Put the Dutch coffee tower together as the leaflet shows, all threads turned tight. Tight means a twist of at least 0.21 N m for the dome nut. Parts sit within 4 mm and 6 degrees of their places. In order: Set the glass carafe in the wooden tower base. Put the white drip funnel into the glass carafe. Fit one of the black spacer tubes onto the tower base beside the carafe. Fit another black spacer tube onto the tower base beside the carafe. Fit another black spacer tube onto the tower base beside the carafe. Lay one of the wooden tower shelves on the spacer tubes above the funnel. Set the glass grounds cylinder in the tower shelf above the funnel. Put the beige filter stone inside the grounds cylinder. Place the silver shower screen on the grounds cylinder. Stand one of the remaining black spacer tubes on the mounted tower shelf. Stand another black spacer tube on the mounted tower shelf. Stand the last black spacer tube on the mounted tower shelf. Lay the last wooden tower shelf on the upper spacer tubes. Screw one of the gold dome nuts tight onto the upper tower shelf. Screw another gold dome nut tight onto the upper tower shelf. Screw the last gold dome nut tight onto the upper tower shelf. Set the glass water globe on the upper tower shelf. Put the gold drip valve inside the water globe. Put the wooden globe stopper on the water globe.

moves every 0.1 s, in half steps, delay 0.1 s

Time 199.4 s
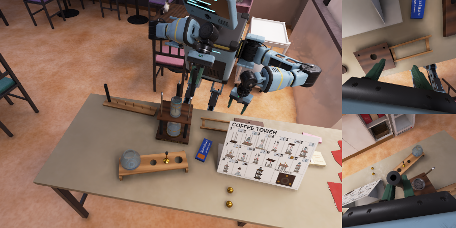C547 R532637420475577442408500540020e489618499 L605705444499600499422500562072e682644452

R498498494
R498496492
R496498492
R498500494
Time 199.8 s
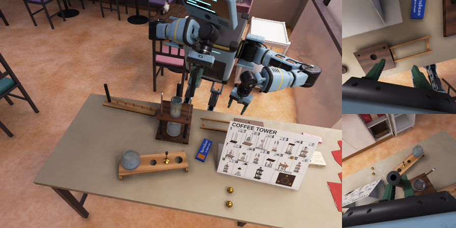C547 R532637419475578442408501540020e490618499 L605705444499600499422499562072e682644452

R500504498
R502504502
R502502504
R502502502
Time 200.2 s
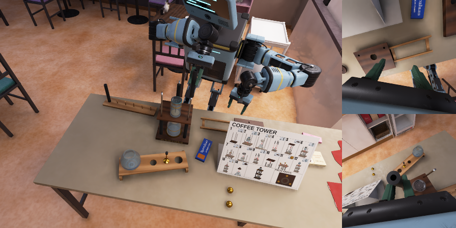C547 R532638418475577441408501540020e490618499 L605705444499600499422499562072e682644452

R504502498
R502502496
R500500496
R496498496
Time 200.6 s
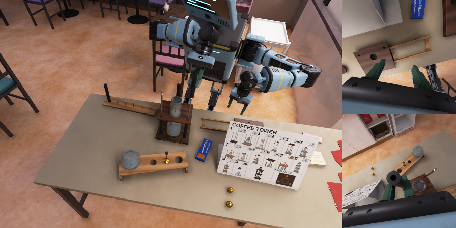C547 R532638418475577442408500540020e490618499 L605705444499600499422499562072e682644452

R494498498
R494500502
R494500504
R498500504
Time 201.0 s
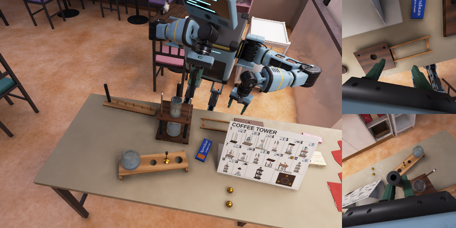C547 R531638418476578442408501540020e489618499 L605705444499600499422499562072e682644452

R500502506
R504502506
R504502504
R502504500
